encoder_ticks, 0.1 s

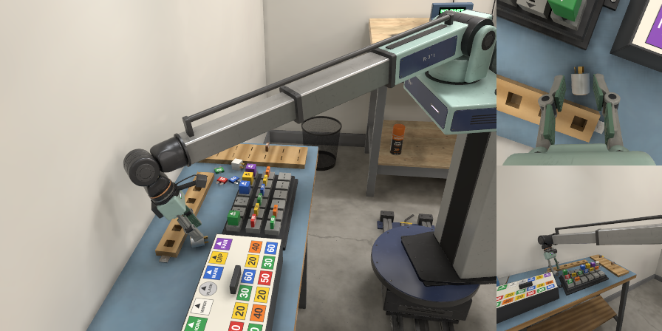R joints -26 84 278 278 7 -108 18, 859 434 875, -42 -7 -91, -16 99 0, 39. Torso joints 701. Base. Camera 709 1254 1588, 0 -84 -54, -100 3 -6
1747,3002,278,278,2133,822,2257,39,701,0,0,2048

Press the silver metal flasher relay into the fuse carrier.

1748,3000,278,278,2134,823,2258,39,701,0,0,2048
